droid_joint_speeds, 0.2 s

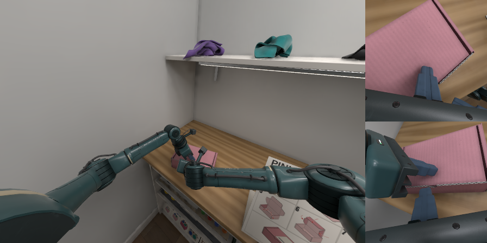R joints 77 1 -107 91 25 -66 109, 499 127 114, 70 28 -66, 15 -96 -24, 0. L joints 48 30 -48 79 68 -74 -22, 564 126 88, 20 -45 -87, -82 -57 11, 0. Torso joints 499. Base. Head 19 31. Camera 114 29 591, 81 28 -51, 32 -95 0

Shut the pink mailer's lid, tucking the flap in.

[0.00, 0.00, 0.00, -0.01, 0.00, 0.01, 0.00, 1.00, -0.01, 0.00, 0.00, -0.01, 0.00, 0.01, 0.00, 1.00, 0.000, 0.000, 0.000, 0.00, 0.00, 0.00]
